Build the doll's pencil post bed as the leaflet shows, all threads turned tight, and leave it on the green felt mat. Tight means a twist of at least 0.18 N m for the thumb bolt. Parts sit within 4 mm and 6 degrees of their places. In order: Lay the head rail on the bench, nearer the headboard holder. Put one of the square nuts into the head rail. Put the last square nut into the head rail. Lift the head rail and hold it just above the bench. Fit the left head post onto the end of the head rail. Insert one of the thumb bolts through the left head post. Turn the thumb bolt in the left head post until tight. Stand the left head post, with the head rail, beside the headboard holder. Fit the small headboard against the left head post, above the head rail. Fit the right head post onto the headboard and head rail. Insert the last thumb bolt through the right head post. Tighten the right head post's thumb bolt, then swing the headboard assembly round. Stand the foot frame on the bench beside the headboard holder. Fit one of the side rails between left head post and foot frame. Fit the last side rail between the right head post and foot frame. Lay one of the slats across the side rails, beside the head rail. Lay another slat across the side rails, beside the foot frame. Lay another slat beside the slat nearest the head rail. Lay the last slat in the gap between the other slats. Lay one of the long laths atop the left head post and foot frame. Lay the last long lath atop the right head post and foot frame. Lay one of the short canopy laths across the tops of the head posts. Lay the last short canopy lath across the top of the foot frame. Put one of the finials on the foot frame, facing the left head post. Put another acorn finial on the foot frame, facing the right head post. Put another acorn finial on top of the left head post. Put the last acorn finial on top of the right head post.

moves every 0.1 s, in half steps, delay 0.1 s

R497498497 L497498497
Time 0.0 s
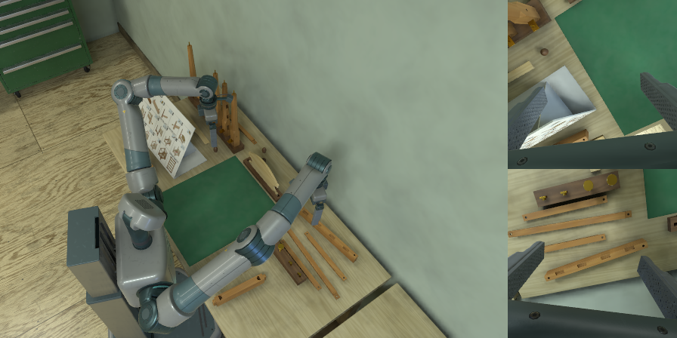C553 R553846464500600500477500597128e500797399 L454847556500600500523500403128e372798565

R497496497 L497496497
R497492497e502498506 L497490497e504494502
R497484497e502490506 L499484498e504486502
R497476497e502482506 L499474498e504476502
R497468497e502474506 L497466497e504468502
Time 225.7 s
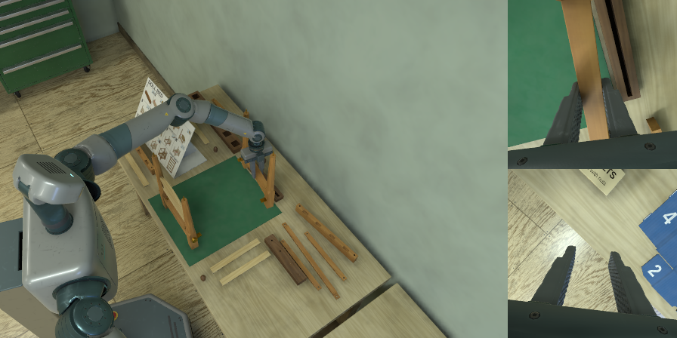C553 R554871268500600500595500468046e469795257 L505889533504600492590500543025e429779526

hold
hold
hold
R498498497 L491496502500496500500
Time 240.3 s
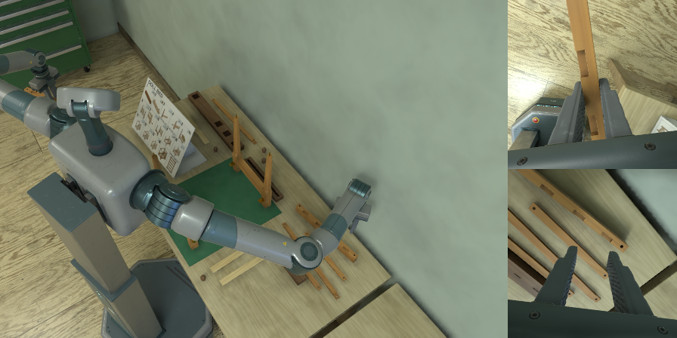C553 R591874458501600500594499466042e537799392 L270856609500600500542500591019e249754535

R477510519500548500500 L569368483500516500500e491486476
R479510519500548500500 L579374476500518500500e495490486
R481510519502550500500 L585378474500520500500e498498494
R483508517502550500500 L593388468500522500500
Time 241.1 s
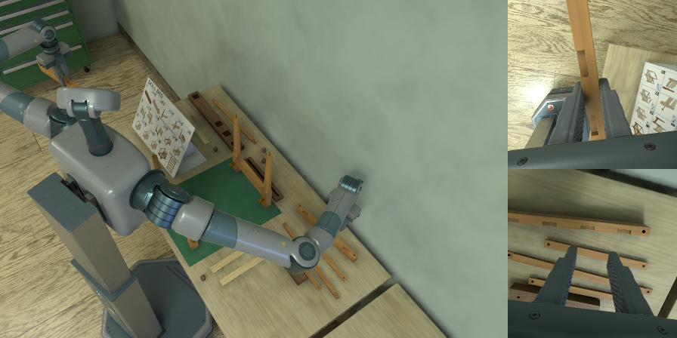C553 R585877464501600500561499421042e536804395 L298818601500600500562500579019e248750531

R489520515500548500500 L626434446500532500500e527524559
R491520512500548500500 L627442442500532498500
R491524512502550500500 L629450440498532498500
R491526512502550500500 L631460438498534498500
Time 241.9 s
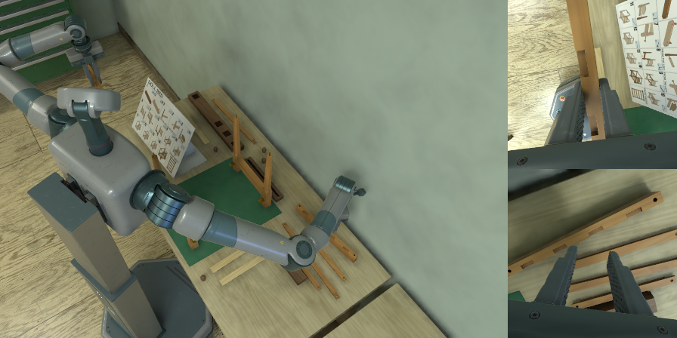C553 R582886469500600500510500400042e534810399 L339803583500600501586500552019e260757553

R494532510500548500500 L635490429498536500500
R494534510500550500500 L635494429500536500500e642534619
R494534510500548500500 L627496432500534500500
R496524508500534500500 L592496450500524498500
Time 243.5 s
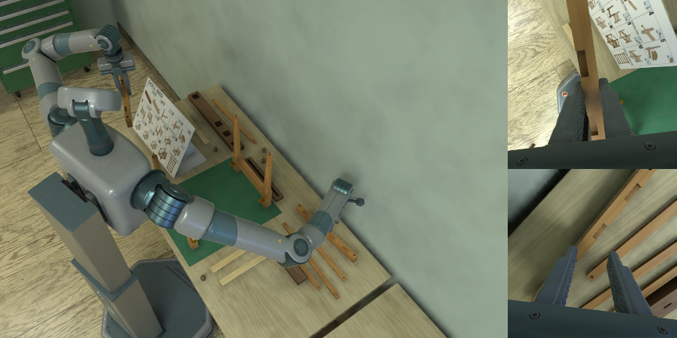C553 R581894472500600499471499404042e531815404 L370801567500600500597499526019e292766581

R496524506500532498500e494512510 L584500456500522500500e600472547
R496536510500544500500e485526527 L619500438500532500500e643454561
R499540512502548500500 L633500432500534500500e657442555
R498540510502548500500 L633502428500536500500e662448546
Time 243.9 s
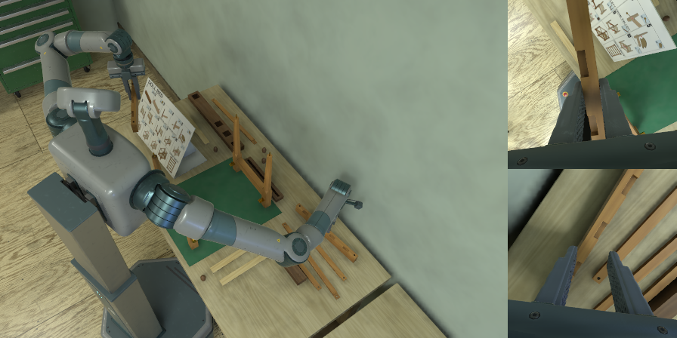C553 R581898474500600499456499410042e531817406 L383802561500600500599500514019e305762587

R496538508500546500500 L629506426500536500500e668464538
R496528506500538500500 L627508426500536498500e675482526
R494524506500532500500 L627512426500536498500e677496516
R496520504500526498500 L629516428498536498500e672502504
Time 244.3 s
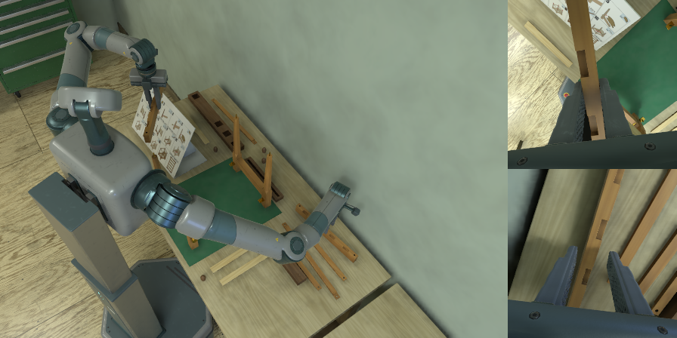C553 R581904475499600500435499424042e528821410 L405803550500600501600501494019e332755594

R498516504500522498500 L629520426498538498500e662486492
R498510502 L627526426500538498500e659486480
R496504500500508500500 L623530426500538498500e653496473
L621536426500538498500e649516467
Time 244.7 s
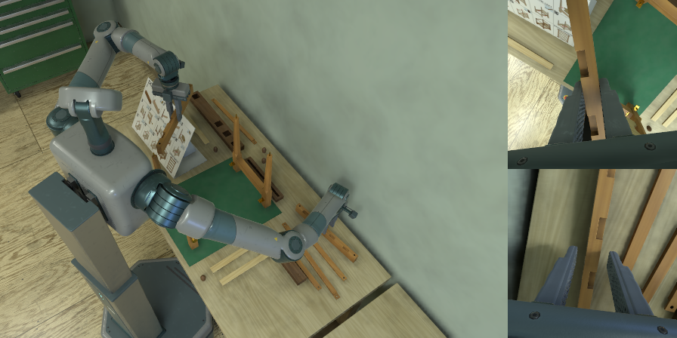C553 R581907476500600500427500432042e527823411 L426807538499600500596501473019e360753593

L619544426500538498500e644528459
L613556427500538498500e636540453
L607566429500540498500e622548452
R498496500 L597580429500538498500e610556451
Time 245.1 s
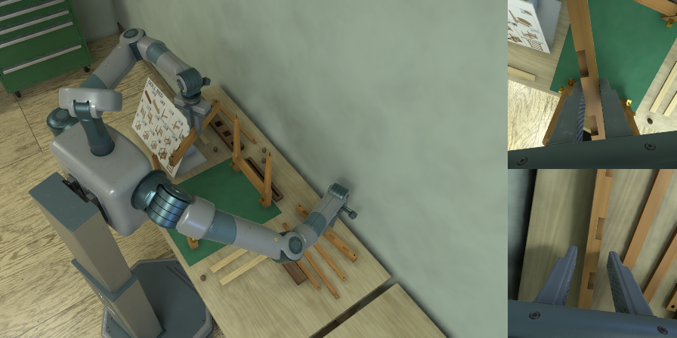C553 R581907476500600500426500433042e527824411 L445815526499600500588501453019e384756587

L585594434500538498500
L565610439500534498500
L547622446500532498500
L532632452498528498500
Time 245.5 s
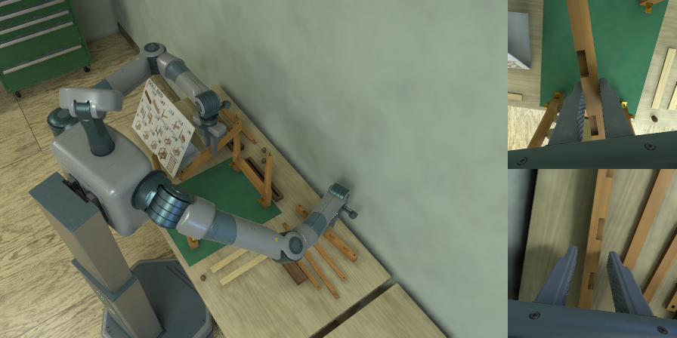C553 R581907476500600500426500433042e527823411 L459831515499600501577501436019e402765579

L520636457498526498500
L516640457498526498500
L514638457500524498500
L516630455500522498500
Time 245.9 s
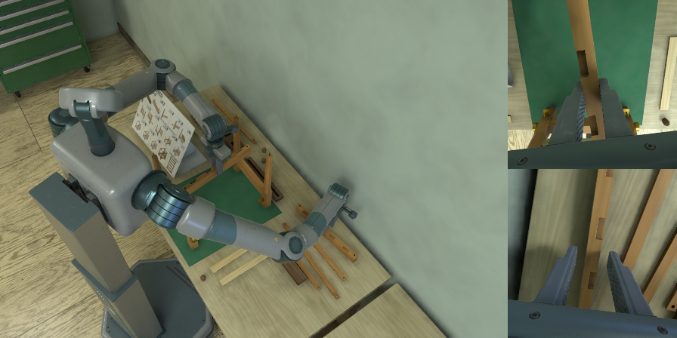C553 R581907476500600500426500433042e527823411 L464853508499600500566500425019e408780573

L518616453500520498500
L525586447500516498500
L531558444
L530530449
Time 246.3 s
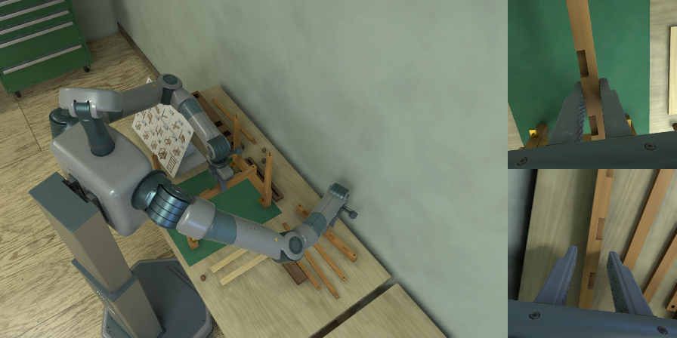C553 R581907476500600500426500433042e527823411 L467872500500600500558500418019e412792566

L524514459
hold
L504498490
hold
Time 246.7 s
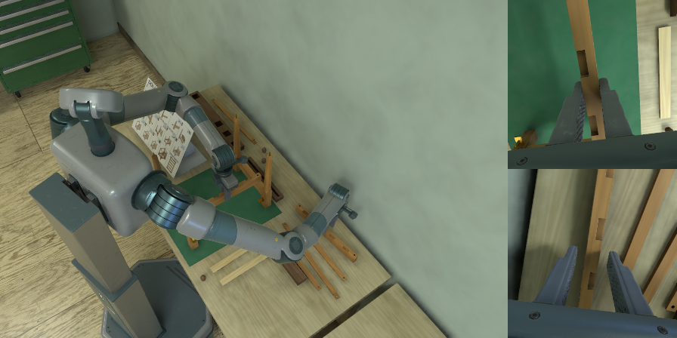C553 R581907476500600500426500433042e527823411 L472875494500600500557500418019e418795559

hold
hold
hold
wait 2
R496494500 L494496500
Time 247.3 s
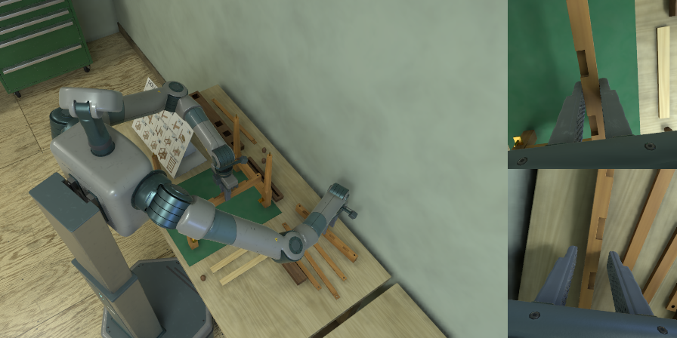C553 R581907476500600500426500433042e527823411 L472875494500600500557500418019e418796559

R494494500
hold
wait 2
E499500
E485503
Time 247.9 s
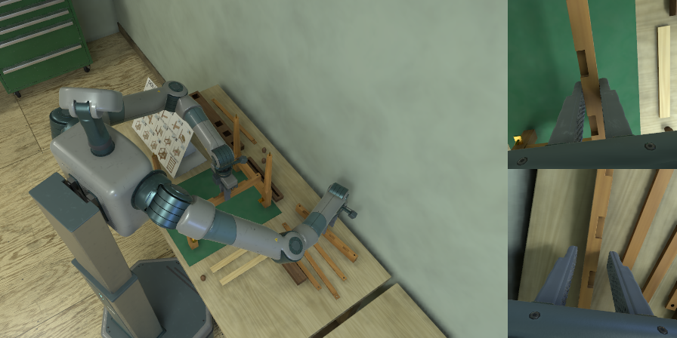C553 R580907476500600500426500433042e527823411 L471874494500600500557500418019e418795559

E457509
E422517
E391524
E373528
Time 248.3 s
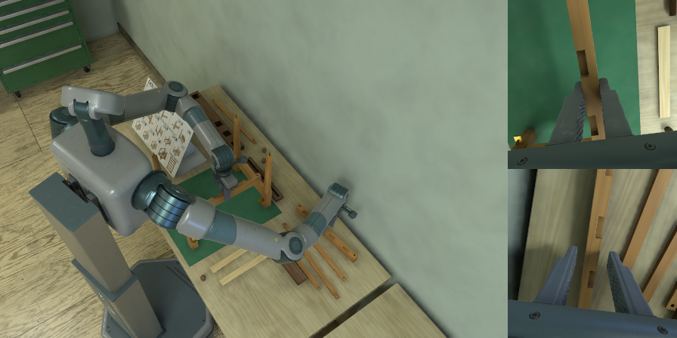C553 R580907476500600500426500433042e527823411 L471874494500600500557500418019e418795559

E371529
E385525
E415519
hold
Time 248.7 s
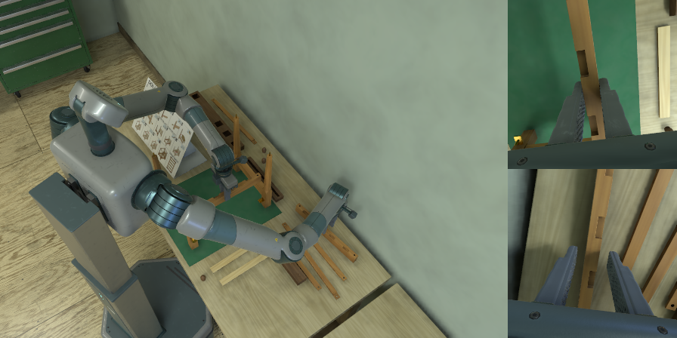C553 R580907476500600500426500433042e527823411 L471874494500600500557500418019e418795559

hold
hold
hold
hold
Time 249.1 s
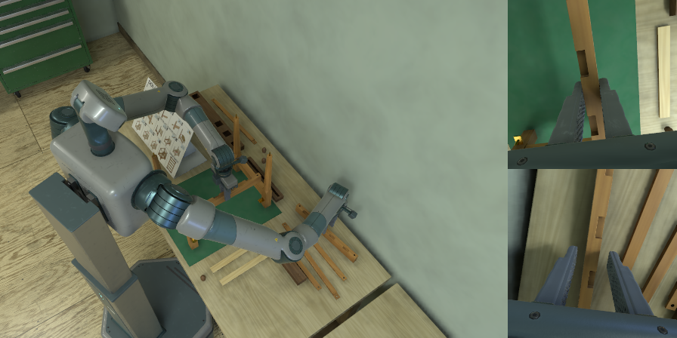C553 R580907476500600500426500433042e527823411 L471874494500600500557500418019e418795559

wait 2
L503500490
L509502479
L519506467
L525514461
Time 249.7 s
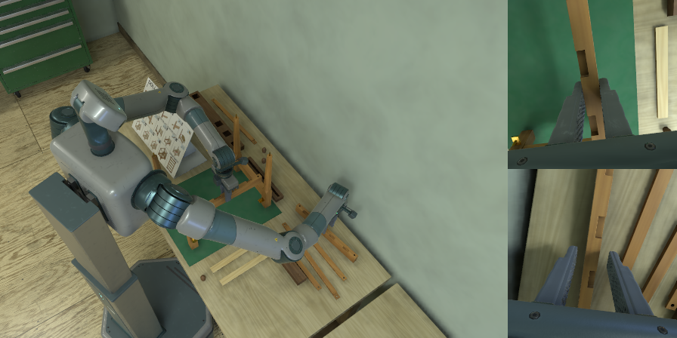C553 R580907476500600500426500433042e527823411 L472875492500600500557500418019e419796558

L521536465501502498500
L511560478
L503578490
L500584497
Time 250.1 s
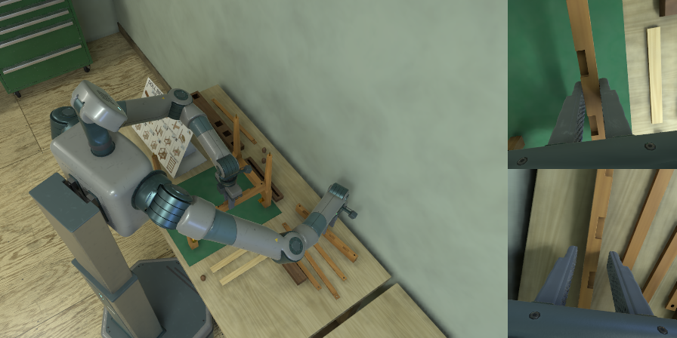C553 R580907476500600500426500433042e527823411 L476882487500600501556501417019e423799552

L496574499
L497558500
L498542499
L498532499
